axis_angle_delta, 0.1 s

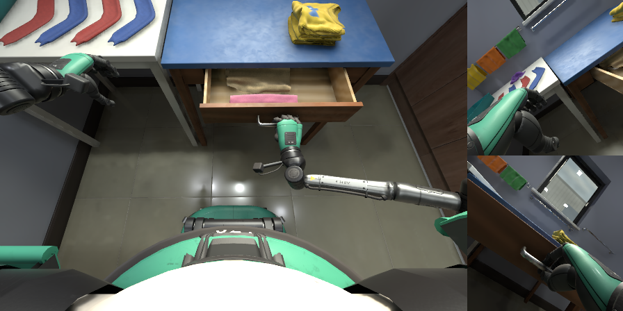R 479 -156 657, 70 0 -72, 72 0 70, 0, tips 15 49 122, 24 51 124, 4 45 122, -11 51 120, -26 63 109. L 498 331 820, 25 -5 -97, -97 0 -25, 68, tips 15 -5 124, 21 -88 125, 4 -88 126, -13 -88 122, -27 -89 109. Base. Head 0 56. Camera 163 0 1179, 36 0 -93, 0 -100 0

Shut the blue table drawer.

right position: 1.9 0.0 0.6; rotation: -0.01 -0.99 -0.12 0.8; thumb: 0.8 2.9 -1.7; index: -0.4 -1.9 -1.0; middle: 0.1 -0.5 -0.3; ring: 0.0 0.1 0.0; little: -0.1 0.3 0.0
left position: 0.0 0.0 0.0; gripper: 6.9; thumb: 0.0 0.0 0.0; middle: 0.0 0.0 0.0; ring: 0.0 0.0 0.0; little: -0.1 -0.1 0.0
base: 0.0 0.0 0.0
head: 0.0 -0.1
